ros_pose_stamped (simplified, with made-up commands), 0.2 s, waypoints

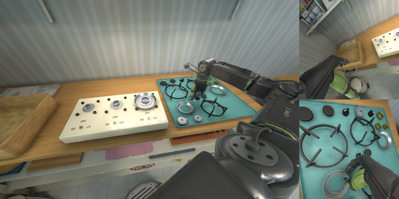R 364 -529 921, -18 50 -85, 28 -80 -53, 17, tips 15 30 124, 23 63 125, 6 63 126, -10 41 66, -22 39 60. L 303 387 1289, 0 0 -100, -100 0 0, 96, tips 15 12 123, 21 -106 124, 4 -106 125, -13 -107 122, -28 -104 102. Base. Head -32 43. Camera 90 -44 1361, 62 -38 -68, -52 -85 0
right_pose: {position: {x: 0.3636, y: -0.5286, z: 0.9208}, orientation: {x: -0.948, y: -0.162, z: 0.047, w: 0.270}}
right_gripper: {position: 0.0172}
right_thumb: {thumb_x: 0.0153, thumb_y: 0.0305, thumb_z: 0.1240}
right_index: {index_x: 0.0235, index_y: 0.0627, index_z: 0.1254}
right_middle: {middle_x: 0.0059, middle_y: 0.0628, middle_z: 0.1256}
right_ring: {ring_x: -0.0097, ring_y: 0.0406, ring_z: 0.0662}
right_little: {little_x: -0.0217, little_y: 0.0393, little_z: 0.0595}
left_pose: {position: {x: 0.3027, y: 0.3871, z: 1.2893}, orientation: {x: 0.707, y: -0.707, z: 0.000, w: 0.000}}
left_gripper: {position: 0.0960}
left_thumb: {thumb_x: 0.0150, thumb_y: 0.0120, thumb_z: 0.1231}
left_index: {index_x: 0.0211, index_y: -0.1056, index_z: 0.1242}
left_middle: {middle_x: 0.0040, middle_y: -0.1062, middle_z: 0.1253}
left_ring: {ring_x: -0.0126, ring_y: -0.1069, ring_z: 0.1215}
left_little: {little_x: -0.0281, little_y: -0.1044, little_z: 0.1022}
base: {forward: 0.0000, left: 0.0000, turn_left: 0.000}
head: {pan: -0.550, tilt: 0.750}

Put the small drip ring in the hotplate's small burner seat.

right_pose: {position: {x: 0.3638, y: -0.5283, z: 0.9189}, orientation: {x: -0.949, y: -0.160, z: 0.049, w: 0.267}}
right_gripper: {position: 0.0177}
right_thumb: {thumb_x: 0.0153, thumb_y: 0.0304, thumb_z: 0.1240}
right_index: {index_x: 0.0233, index_y: 0.0621, index_z: 0.1254}
right_middle: {middle_x: 0.0060, middle_y: 0.0627, middle_z: 0.1256}
right_ring: {ring_x: -0.0097, ring_y: 0.0408, ring_z: 0.0657}
right_little: {little_x: -0.0216, little_y: 0.0395, little_z: 0.0589}
left_pose: {position: {x: 0.3028, y: 0.3873, z: 1.2891}, orientation: {x: 0.707, y: -0.707, z: 0.000, w: 0.000}}
base: {forward: 0.0000, left: -0.0002, turn_left: 0.000}
